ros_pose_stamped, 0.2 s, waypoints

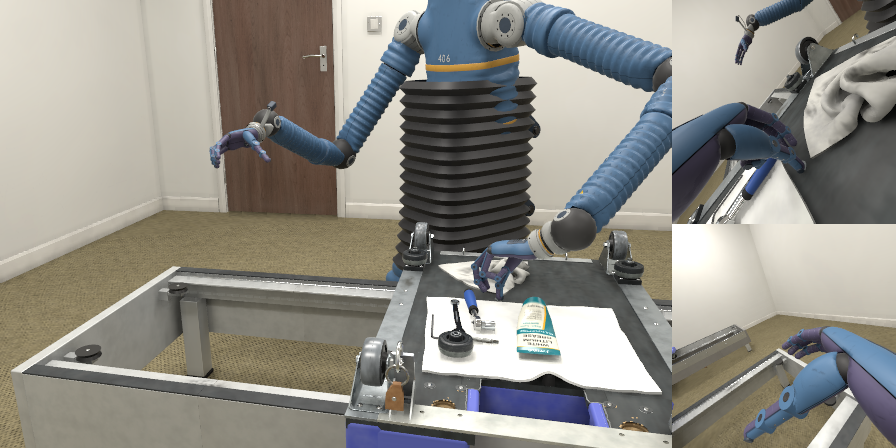R 841 -1 278, 25 85 -47, 97 -24 9, 116, tips 15 -27 139, 23 111 142, 6 111 142, -11 111 137. L 503 634 22, 14 -29 -95, -40 86 -32, 21, tips 14 -23 144, 24 -59 142, 6 -59 142, -9 -32 71. Camera 1417 1496 517, -49 -83 -27, -86 51 -2
right_pose: {position: {x: 0.8414, y: -0.0007, z: 0.2784}, orientation: {x: -0.661, y: -0.547, z: -0.427, w: 0.286}}
right_gripper: {position: 0.1162}
right_thumb: {thumb_x: 0.0150, thumb_y: -0.0270, thumb_z: 0.1387}
right_index: {index_x: 0.0230, index_y: 0.1107, index_z: 0.1422}
right_middle: {middle_x: 0.0061, middle_y: 0.1110, middle_z: 0.1421}
right_ring: {ring_x: -0.0106, ring_y: 0.1115, ring_z: 0.1375}
left_pose: {position: {x: 0.5033, y: 0.6340, z: 0.0219}, orientation: {x: -0.214, y: 0.963, z: -0.159, w: 0.038}}
left_gripper: {position: 0.0213}
left_thumb: {thumb_x: 0.0142, thumb_y: -0.0230, thumb_z: 0.1443}
left_index: {index_x: 0.0239, index_y: -0.0592, index_z: 0.1421}
left_middle: {middle_x: 0.0059, middle_y: -0.0595, middle_z: 0.1418}
left_ring: {ring_x: -0.0089, ring_y: -0.0319, ring_z: 0.0706}

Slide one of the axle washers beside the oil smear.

right_pose: {position: {x: 0.8415, y: -0.0006, z: 0.2782}, orientation: {x: -0.660, y: -0.547, z: -0.427, w: 0.286}}
left_pose: {position: {x: 0.5103, y: 0.6157, z: 0.0201}, orientation: {x: -0.153, y: 0.974, z: -0.163, w: 0.026}}
left_gripper: {position: 0.0206}
left_thumb: {thumb_x: 0.0142, thumb_y: -0.0240, thumb_z: 0.1443}
left_index: {index_x: 0.0241, index_y: -0.0586, index_z: 0.1422}
left_middle: {middle_x: 0.0059, middle_y: -0.0597, middle_z: 0.1419}
left_ring: {ring_x: -0.0089, ring_y: -0.0319, ring_z: 0.0707}
